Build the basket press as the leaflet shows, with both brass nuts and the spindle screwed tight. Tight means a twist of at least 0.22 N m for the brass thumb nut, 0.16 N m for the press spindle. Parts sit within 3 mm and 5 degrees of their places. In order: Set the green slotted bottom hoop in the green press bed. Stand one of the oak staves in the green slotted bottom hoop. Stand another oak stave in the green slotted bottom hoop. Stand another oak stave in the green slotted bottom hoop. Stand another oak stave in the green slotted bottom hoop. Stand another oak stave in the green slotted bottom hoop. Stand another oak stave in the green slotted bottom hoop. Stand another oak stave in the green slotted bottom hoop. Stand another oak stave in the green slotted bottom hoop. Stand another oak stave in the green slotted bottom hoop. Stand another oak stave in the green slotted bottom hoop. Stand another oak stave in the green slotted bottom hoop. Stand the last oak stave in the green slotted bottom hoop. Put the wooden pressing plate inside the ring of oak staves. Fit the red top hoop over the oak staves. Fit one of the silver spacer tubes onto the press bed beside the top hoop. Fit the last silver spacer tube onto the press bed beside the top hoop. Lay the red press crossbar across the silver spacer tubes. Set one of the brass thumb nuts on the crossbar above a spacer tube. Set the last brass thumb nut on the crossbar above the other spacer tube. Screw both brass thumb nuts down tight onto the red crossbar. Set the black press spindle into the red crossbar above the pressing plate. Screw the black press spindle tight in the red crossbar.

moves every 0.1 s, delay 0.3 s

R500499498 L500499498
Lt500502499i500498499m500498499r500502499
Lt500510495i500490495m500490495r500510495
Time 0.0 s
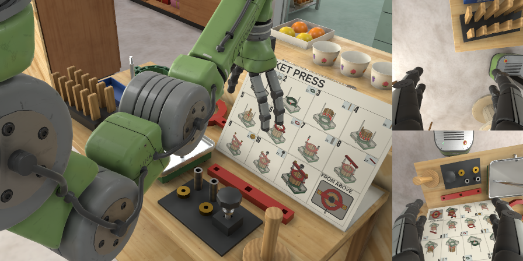C536 R523613425500600500444500583126t518426647i518574647m482574647r482426647e486578363 L358625541500600500556500417126t518574647i518426647m482426647r482574647e378574467

Lt500519488i500480489m500480489r500520489
Lt500522484i500476485m500476485r500524485
Lt500517486i500481487m500481487r500519487
hold
Li500496496m500496496r500504496
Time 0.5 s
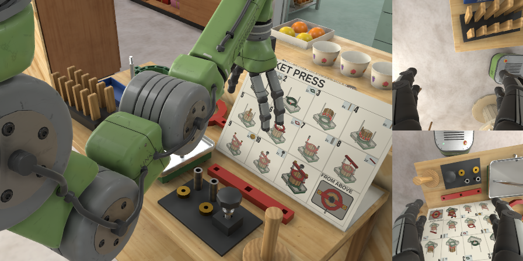C536 R523613425500600500444500583126t518426647i518574647m482574647r482426647e486577363 L358625541500600500556500417126t518589638i518412640m482412640r482588640e378573467

hold
Lt500499500i500500499m500500499r500500499
R503499493500502500500 L507499495500501500500t500494505i500507504m500507504r500493504
R509498484500504500500 L517500491500502500500t500496503i500504503m500504503r500496503
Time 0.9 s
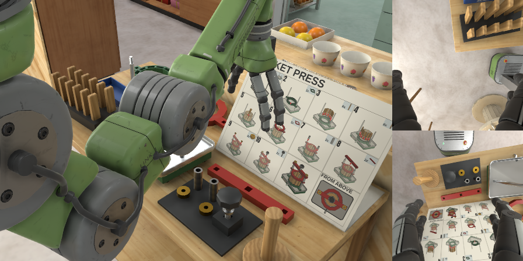C536 R523613425500600500444500583126t518426647i518574647m482574647r482426647e486577363 L357625541500600500556500417126t518601627i518398629m482398629r482602629e378573467

R518497472500507500500 L531503486500504500500t500492505i500512508m500512508r500488508
R526495462500509500500 L543504482500506500500t500496503i500503502m500503502r500497502
R529495456500511500500 L549504479500507500500t500496503i500504501m500504501r500496501
R530495454500512500500 L551504479500507500500t500498503i500501500m500501500r500499500
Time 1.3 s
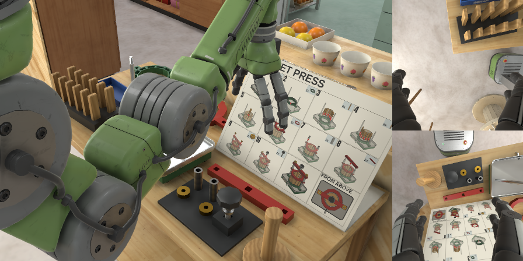C536 R526612421500600500448500585126t518426647i518574647m482574647r482426647e487578361 L362626539500600500554500416126t518597631i518403632m482403632r482597632e380576465

R530495455500512500500 L551506479499506499500t500492505i500514507m500514507r500486507
R529495456500512500500 L550507480499506499500t500478510i500534513m500534513r500466513
R529496456499512500500 L550506480499507500500t500501500i500498499m500498499r500502499
R529496456499512500500 L550506480499507500500t500508496
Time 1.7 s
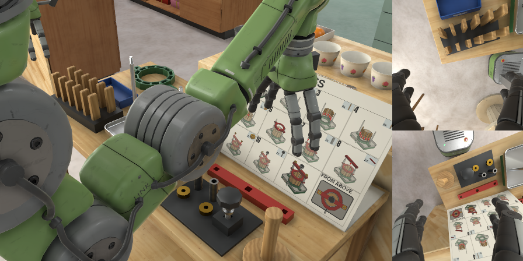C536 R539610403500600501462499593126t518426647i518574647m482574647r482426647e490576350 L383628531499600501545501411126t518591635i518409635m482409635r482591635e390585457

R530495455499512500500 L551505480499507499500t500512494
R530495455499511500500 L551505480499507499500
R530495455500511500500 L551505480499507500500
R530495455500512499500 L551506480499507500500
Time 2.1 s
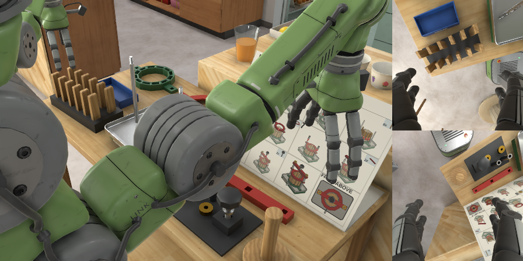C536 R551609384500600501480499598126t518426647i518574647m482574647r482426647e493574341 L404631522499600501536501407126t518589637i518413638m482413638r482587638e400590449

R529495456499512499500 L550506481500507499500
R528495457499511500500 L550505483500507499500
R523496463500510500500 L551505485499507499500
R517497473500507499500 L552505487499507499500
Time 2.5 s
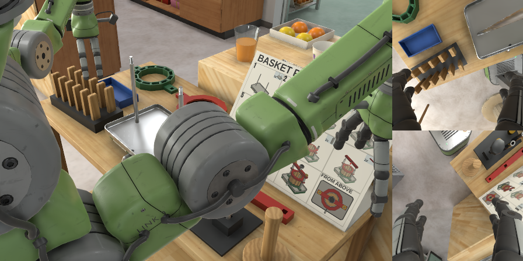C536 R564607365500600501497499600126t518426647i518574647m482574647r482426647e499572333 L427633514499600500526501403126t518591635i518410636m482410636r482590636e409592442

R510498484500504499500 L552506488500507499500
Re501490498 L552506489500506500500e513501500
L552505491500506499500e526497504
L552504493500507499500
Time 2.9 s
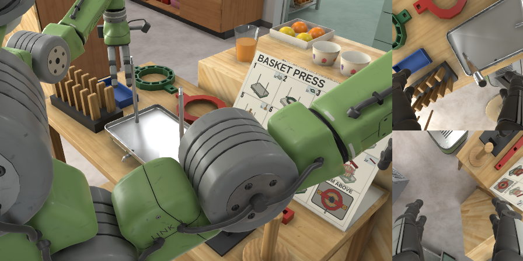C536 R573606351499600501510499600126t518426647i518574647m482574647r482426647e505571327 L449636508499600500516500401126t518591635i518409636m482409636r482591636e418593439

L552505493500507499500
L554504493501507499500
L553505492501507499500
L551505493501507499500
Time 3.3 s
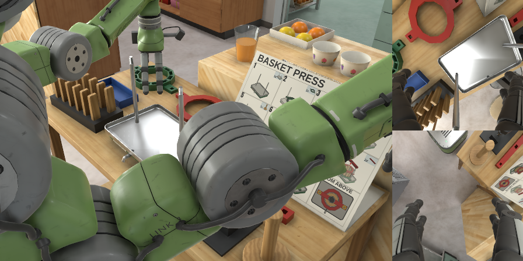C536 R574605351500600501510499599126t518426647i518574647m482574647r482426647e505568327 L472639504499600499506499400126t518591635i518409636m482409636r482591636e429591440

L543503494501506499500
L531502496501504499500
L518501497
hold
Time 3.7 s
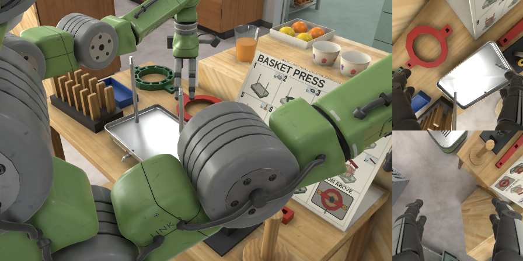C536 R574605351500600501510499599126t518426647i518574647m482574647r482426647e504568327 L494641501499600500496499400126t518591635i518409636m482409636r482591636e442586443

hold
hold
hold
hold
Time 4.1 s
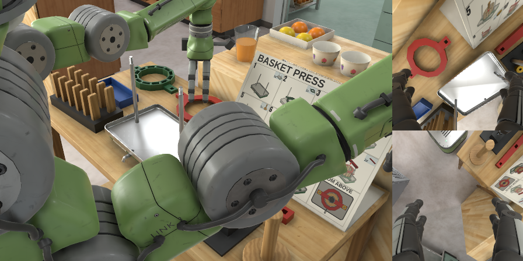C536 R574605351500600501510499599126t518426647i518574647m482574647r482426647e504568327 L501642500499600500494500400126t518591635i518409636m482409636r482591636e448582444

L499499499
R499499499 L498498499
hold
hold
R498499499
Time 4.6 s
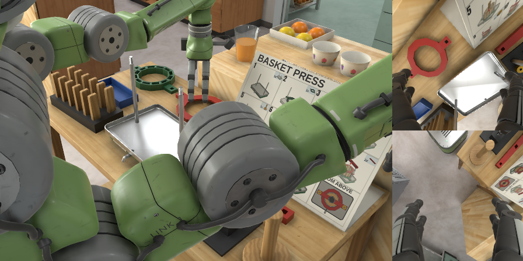C536 R574605351500600501510499599126t518426647i518574647m482574647r482426647e504568327 L501642500500600500494500400126t518591635i518409636m482409636r482591636e448582443

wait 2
B501505500
B502514500
L498500500 B504524499
B505532499
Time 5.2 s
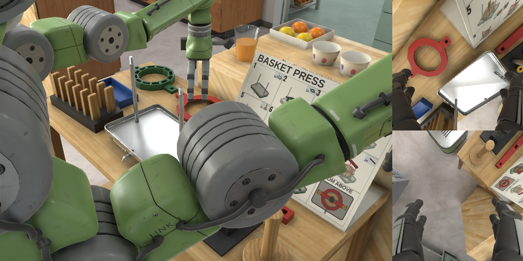C536 R574605351500600501510499599126t518426647i518574647m482574647r482426647e504568327 L501642500500600500494500400126t518591635i518409636m482409636r482591636e448582443

B506540500
B508548500
B509554499
B509558499
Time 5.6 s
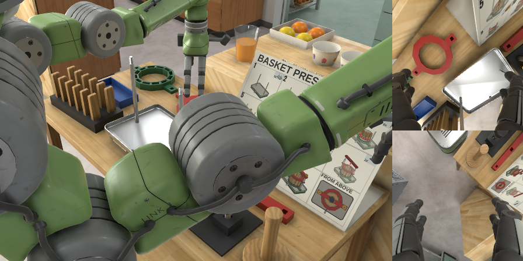C536 R570605358500600501510499599126t518426647i518574647m482574647r482426647e500568335 L498642507500600501493501400126t518591635i518409636m482409636r482591636e444582452

B509561499
B510564499
B511565499
B510563500
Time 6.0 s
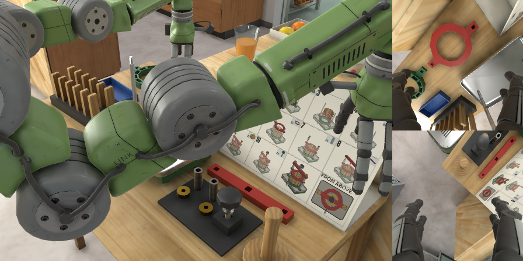C536 R561605379500600501511499599126t518426647i518574647m482574647r482426647e491568355 L488642528500600500493500400126t518591635i518409636m482409636r482591636e435582472

B510561500
B509558499
B509553499
B507547499
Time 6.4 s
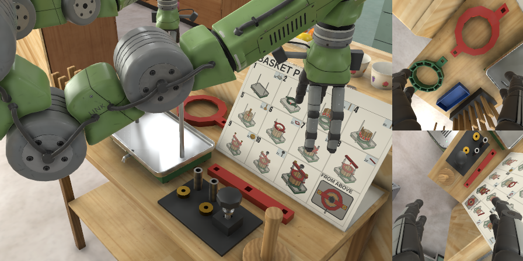C536 R549605404500600500511500599126t518426647i518574647m482574647r482426647e479568380 L477642554500600500493500400126t518591635i518409636m482409636r482591636e423582497

B506540499
B505533500
B504524500
B503515500
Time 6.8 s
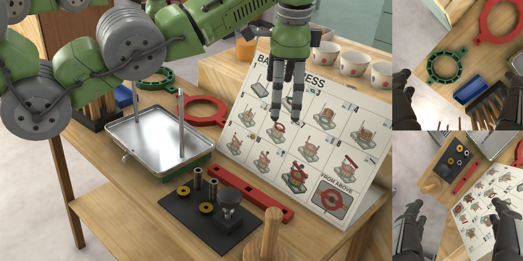C536 R539605425500600500511500599126t518426647i518574647m482574647r482426647e470568401 L467642575500600500493500400126t518591635i518409636m482409636r482591636e414582519

hold
hold
hold
hold
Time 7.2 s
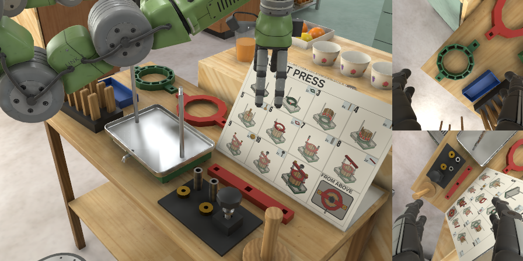C536 R534605436500600500511500599126t518426647i518574647m482574647r482426647e465568411 L463642585500600500493500400126t518591635i518409636m482409636r482591636e409582529

hold
hold
hold
hold
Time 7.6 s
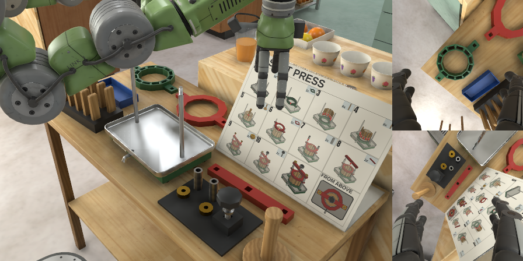C536 R535605434500600501511499599126t518426647i518574647m482574647r482426647e465568412 L464642584500600501493500400126t518591635i518409636m482409636r482591636e409582529

hold
hold
R499501499 L499501498
R499506499e502507501 L499506499e502505501
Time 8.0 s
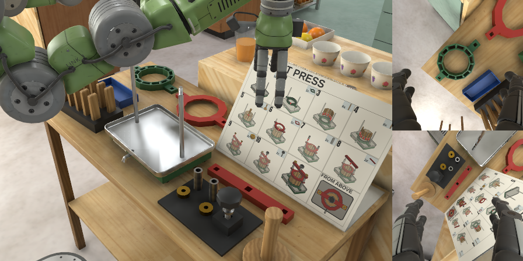C536 R535605435500600500511500599126t518426647i518574647m482574647r482426647e465568412 L463642585500600500493500400126t518591635i518409636m482409636r482591636e409582529

R498513500e502514501 L499513500e502513501
R499520500e502521501 L499519500e501519501
R499524500e502525501 L499524499e501521501
R499527499e502527501 L499527499e501523501
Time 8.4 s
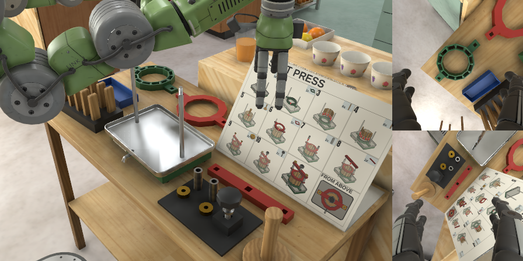C536 R535606435500600501511499599126t518426647i518574647m482574647r482426647e465569412 L463643585500600500493500400126t518591635i518409636m482409636r482591636e409583529

R499524499e502524501 L499524498e501522501
R499520499e502521501 L498520499e501520501
R499518499e502520501 L498518499e501519501
R498519499e502521501 L498519499e501519501
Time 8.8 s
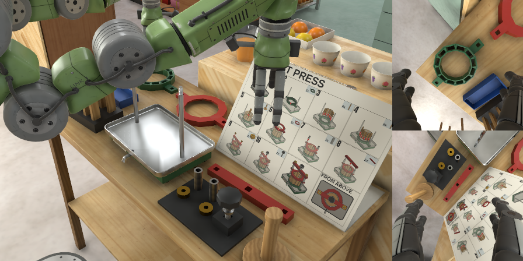C536 R535617435500600501511499599126t518426647i518574647m482574647r482426647e465580412 L463654585500600500493500400126t518591635i518409636m482409636r482591636e409593529

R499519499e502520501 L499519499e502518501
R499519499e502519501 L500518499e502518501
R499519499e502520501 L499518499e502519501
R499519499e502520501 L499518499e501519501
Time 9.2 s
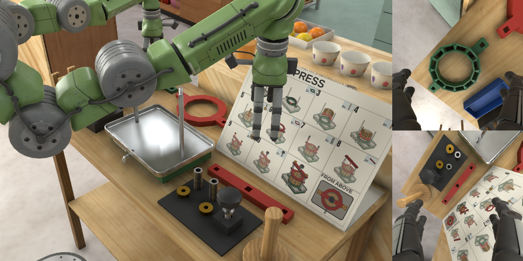C536 R535626435500600501511499599126t518426647i518574647m482574647r482426647e465589412 L463663585500600500493500400126t518591635i518409636m482409636r482591636e409602529

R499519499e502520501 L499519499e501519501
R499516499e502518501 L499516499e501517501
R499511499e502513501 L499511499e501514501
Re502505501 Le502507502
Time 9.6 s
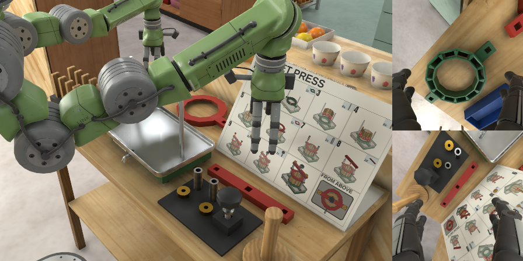C536 R535635435500600501511499599126t518426647i518574647m482574647r482426647e465597412 L463671585500600500493500400126t518591635i518409636m482409636r482591636e409611529

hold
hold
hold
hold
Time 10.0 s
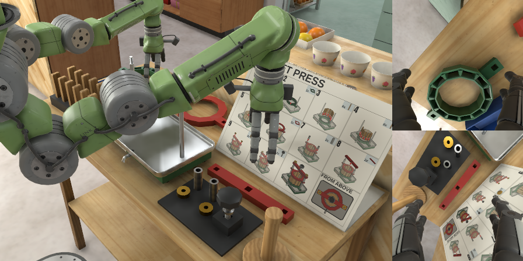C536 R535640435500600500511500599126t518426647i518574647m482574647r482426647e465603412 L463676585500600500493500400126t518591635i518409636m482409636r482591636e409617529

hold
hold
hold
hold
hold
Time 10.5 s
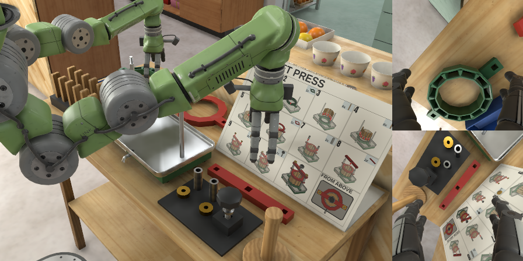C536 R535640435500600501511499599126t518426647i518574647m482574647r482426647e465602412 L463676585500600500493500400126t518591635i518409636m482409636r482591636e409617529

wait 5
L495494499
L490490498
L478494497500499500500
L467501497499498500500
L468505497
L477506498
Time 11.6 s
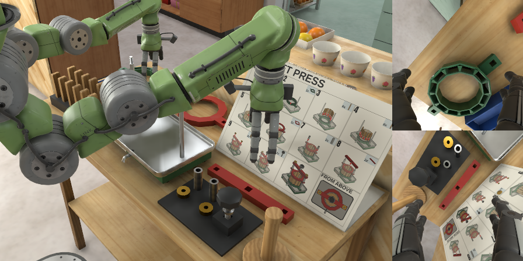C536 R535640435500600501511499599126t518426647i518574647m482574647r482426647e465602412 L461674585500600501493501400126t518591635i518409636m482409636r482591636e408617528

L488504499
hold
hold
L499500499
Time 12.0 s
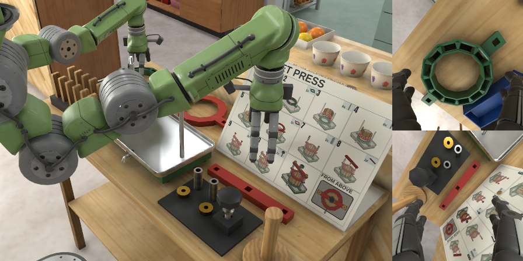C536 R535640435500600501511499599126t518426647i518574647m482574647r482426647e465602412 L449676584500600500495500400126t518591635i518409636m482409636r482591636e400624525

L499500499
L499506499
L499513500501499500500
L499516500
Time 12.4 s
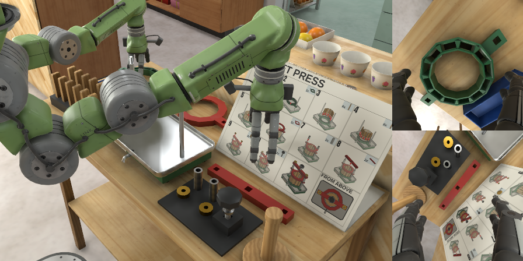C536 R535640435500600501511499599126t518426647i518574647m482574647r482426647e465602412 L449676584500600500495500400126t518591635i518409636m482409636r482591636e400624525

L499515499
L499509499
hold
hold
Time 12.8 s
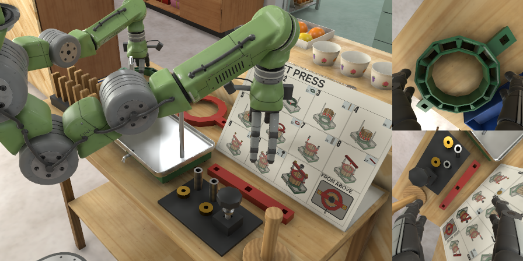C536 R535640435500600501511499599126t518426647i518574647m482574647r482426647e465603412 L449682584500600500496500400126t518591635i518409636m482409636r482591636e399626525

hold
Lt500497502i500503502m500503502r500497502
Lt500491506i500509506m500509506r500491506
Lt500488508i500512508m500512508r500488508
Lt500497502i500506503m500506503r500494503
Lt500488504i500522507m500521507r500478507
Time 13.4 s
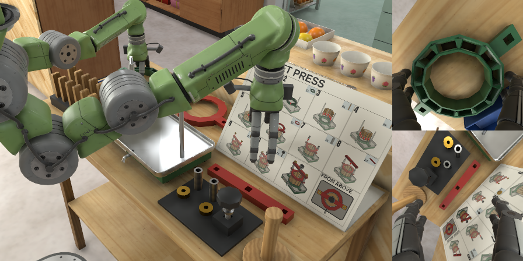C536 R535640435500600501511499599126t518426647i518574647m482574647r482426647e465603412 L449683584500600500495500400126t518590636i518410636m482410636r482590636e399627525

Lt500474508i500544510m500543510r500457510
Lt500465508i500556508m500555508r500445508
Lr500446508
hold
hold
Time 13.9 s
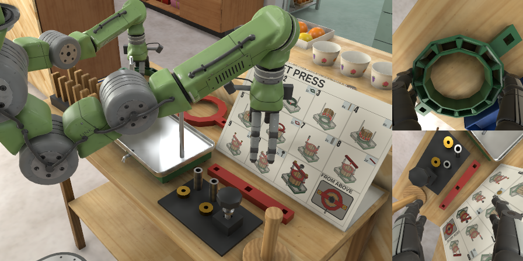C536 R535640435500600501511499599126t518426647i518574647m482574647r482426647e465603412 L449683584500600500495500400126t519581641i518419641m482420641r482580641e399627525

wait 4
R499496500 L500496499
R499490500e502492501 L500490499e501490501
R499483499e501485501 L499482499e501482501
R498478498e501479501 L499475499e501476502
R498474498e502476501 L499470499e501474502
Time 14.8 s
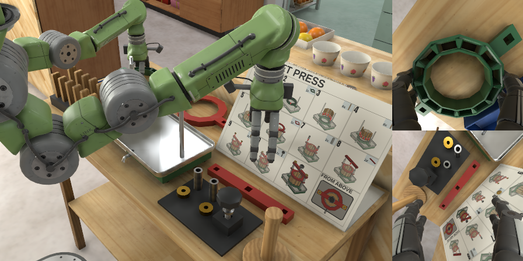C536 R535639435500600500511500599126t518426647i518574647m482574647r482426647e465602412 L449683584500600500495500400126t519581641i518420641m482420641r482580641e399627525

R499471499e502473501 L499468499e502472502
R499473499e502474501 L499471499e502474502
R499477499e502478501 L499476499e501476502
R499477499e502478501 L500475500m501551507e502476502
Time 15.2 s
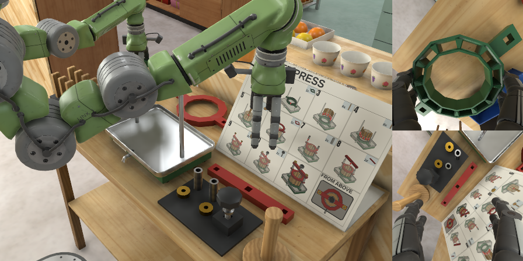C536 R535629435500600501511499599126t518426647i518574647m482574647r482426647e465593412 L449672584500600500495500400126t519581641i518420641m482420641r482580641e399618525

R499477499e502478501 L500475499e502476502
R499478498e502479501 L499476499e501477502
R498480498e502480501 L499477498e501478502
R498479499e502480501 L499477499e501478502
